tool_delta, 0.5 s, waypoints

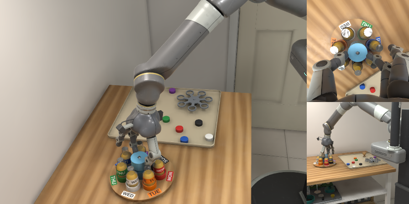R -101 767 812, -18 98 -7, -58 -4 81, 50, tips 0 -39 176, 30 95 176, 0 34 178, -30 95 176. Camera 864, -5 57 82, 100 8 0

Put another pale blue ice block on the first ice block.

R499499506500500500485t500516497i500500500m500478494r500500500
